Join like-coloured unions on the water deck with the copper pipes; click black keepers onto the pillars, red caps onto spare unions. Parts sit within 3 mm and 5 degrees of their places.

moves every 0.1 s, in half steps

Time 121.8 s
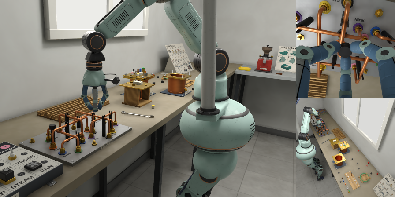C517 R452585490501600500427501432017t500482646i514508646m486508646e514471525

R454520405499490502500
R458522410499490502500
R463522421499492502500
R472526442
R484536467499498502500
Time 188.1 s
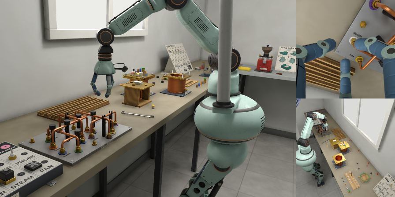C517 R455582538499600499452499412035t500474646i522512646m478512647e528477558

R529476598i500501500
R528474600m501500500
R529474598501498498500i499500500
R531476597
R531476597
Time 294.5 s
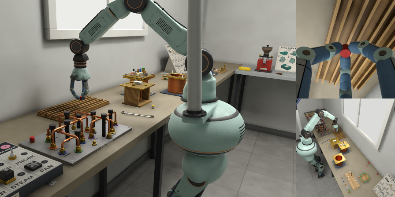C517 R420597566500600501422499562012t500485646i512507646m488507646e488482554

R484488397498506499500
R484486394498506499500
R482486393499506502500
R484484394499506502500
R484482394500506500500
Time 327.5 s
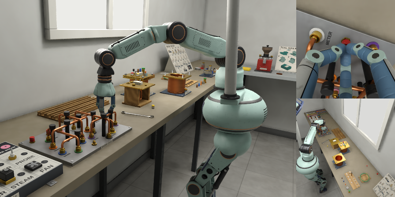C517 R457604526499600500579501438000t500493648i507505648m492505648e530514565

R500516500t500506497i493496496m506497496
R502522501
R502532501i494496497
R500540500t500510495i489493494m510494494
R500542500t500521487i477487483m522488484
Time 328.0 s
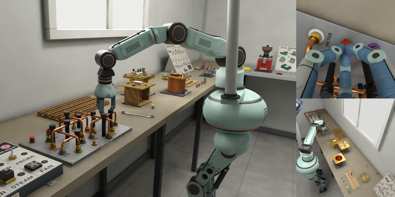C517 R457605526498600499579501438000t500493647i506503646m493503646e530515564

R500544500t500530479i467481470m532482471
R500534500t500530479i467481470m532482471
R503520499
R503504499
R501490498
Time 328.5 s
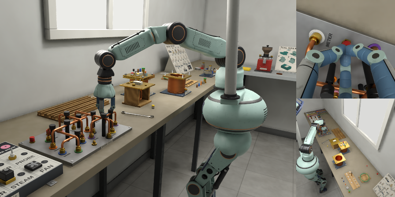C517 R456605526499600500578501438000t500495647i504503645m494503645e530515565

R501484498
hold
hold
R500500500
hold
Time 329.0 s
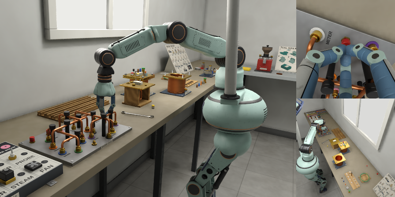C517 R457603526499600500579501438000t500495647i504504646m494503645e530514565

R501494506t500525482i471482474m528484475
R503484514t500508492i487491488m513492489
R504474532500504500500t500489499i508504499m493504499
R508472559500508500500t500484500i516509501m485509502
R512468581500510500500t500484501m486509502
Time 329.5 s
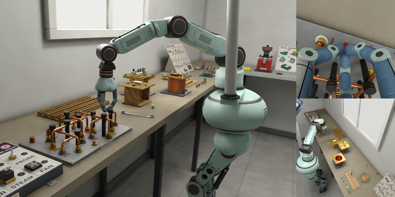C517 R458598533499600500577501436009t500486645i510506644m489506644e531505569

R517464592501510498500
R516462596501512498500
R515464598501512498500t500499500
R517464599501512498500t500501500i500499500m500500501
R515464598500512500500
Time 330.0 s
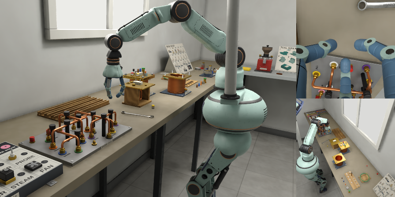C517 R462588560499600500569501428032t500476647i520512647m479512646e537488584

R515462598501512498500m501500500
R515462598501512498500
R515464598501512498500
R516464596501512498500
R515464598501512498500
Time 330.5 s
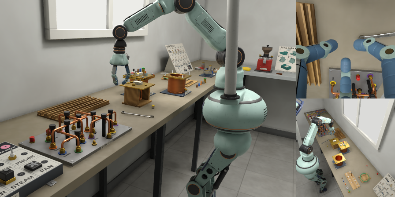C517 R466579584500600500561500421030t500477646i520511647m480511646e543477598

R515464598500512500500
R515466598500512500500
R513466597501512498500
R513466597503512499500
R515466598503510499500
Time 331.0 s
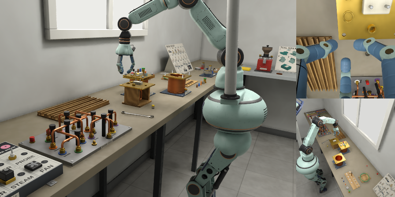C517 R470568614500600500551500414030t500477646i520511647m480511646e550471610

R515470588501510498500
R509478567501508498500
R505486542502506501500
R503494517
hold
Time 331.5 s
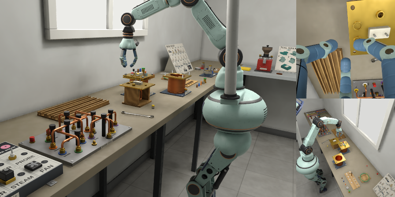C517 R473563630500600500545501411030t500477646i520511647m480511646e553470615

hold
hold
B500499500
R500500500 B501496500
B501493500
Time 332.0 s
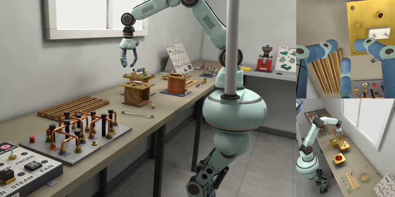C517 R473563630500600501545501411030t500477646i520511647m480511646e553470616

B502490500
B503486500
B503483500
B503480500
B504477500
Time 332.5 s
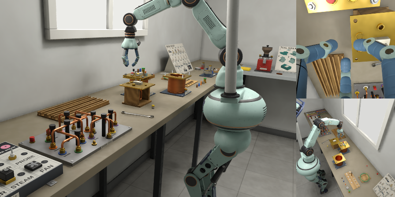C517 R476563638500600501545501411030t500477646i520511647m480511646e556470624

B505474500
B506472499
B506469499
B506467500
B506466500
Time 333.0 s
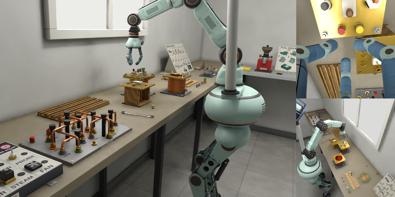C517 R480563654500600501545501411030t500477646i520511647m480511646e561470639

B506464500
B507463500
B507462500
B507462499
B507461499
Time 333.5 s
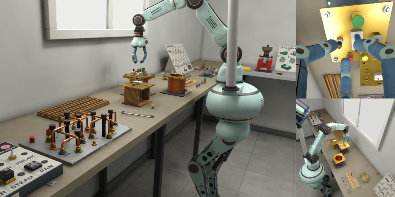C517 R486563671500600501545501411030t500477646i520511647m480511646e567470659

B507462500
B507462500
B507462500
B507463500
B506465500
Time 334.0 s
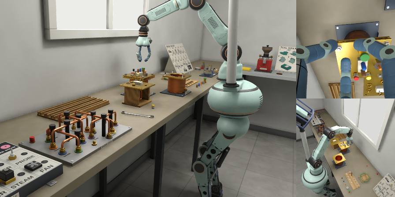C517 R494563694500600501545501411030t500477646i520511647m480511646e573470679

B506467499
B506469499
B505471500
B505474500
B504476500
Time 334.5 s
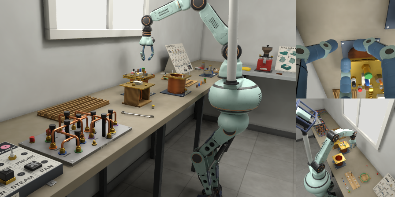C517 R499563710500600501545501411030t500477646i520511647m480511646e579470695

B504479500
B503482500
B503486500
B502489500
B501492500
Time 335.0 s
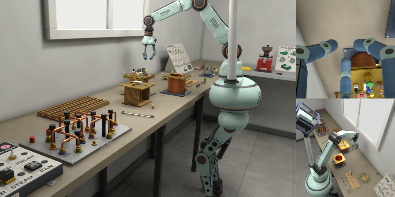C517 R502563719500600501545501411030t500477646i520511647m480511646e582470704

hold
hold
hold
hold
hold
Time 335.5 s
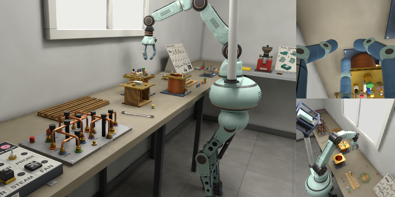C517 R502563719500600501545501411030t500477646i520511647m480511646e582470705

hold
hold
hold
R505510528501504503500
R510522560502506504500
